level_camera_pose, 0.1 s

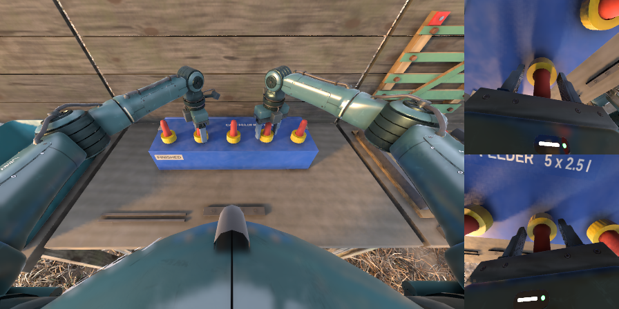R 136 398 473, -1 100 0, 94 0 34, 65. L -124 397 471, -1 100 0, 45 1 -89, 65. Base. Head 0 48. Camera 555, 0 74 67, 100 0 0
R534599368499600500594500534065 L469599368499600500545501411065 B500500500 E500500

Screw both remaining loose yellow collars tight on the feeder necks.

R534599368499600500594500533065 L469599368499600500545501410065 E500499
